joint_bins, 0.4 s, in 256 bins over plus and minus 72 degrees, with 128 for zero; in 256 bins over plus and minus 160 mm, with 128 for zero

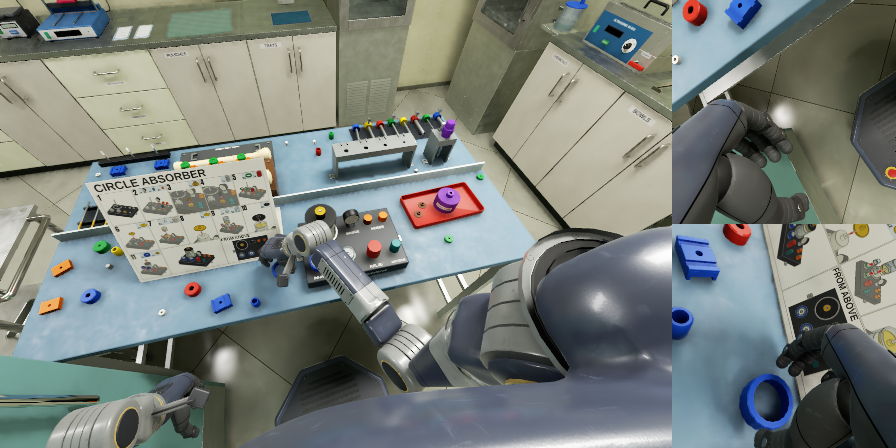R joints -45 13 25 80 15 -60 -34, 453 33 37, 0 0 -100, 64 77 0, 61, tips 15 9 124, 24 85 125, 7 85 125, -10 40 66, -22 40 59. L joints -26 -51 27 133 19 -76 7, 157 253 93, -47 0 -88, -88 0 47, 40, tips 15 -19 124, 21 -75 125, 4 -74 126, -12 -75 122, -27 -77 109. Torso joints 739. Base. Head -18 56. Camera 99 -21 738, 53 -17 -83, -31 -95 0

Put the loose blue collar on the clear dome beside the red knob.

128 128 128 124 129 132 126 136 128 132 128 128 123 128 128 124 128 128 128 128 128 128 128 128 128 128 128 128 128 128 107 128 128 128 128 128 128 128 128 128 128 128 128 128 128 128 128 128 128 128 128 128
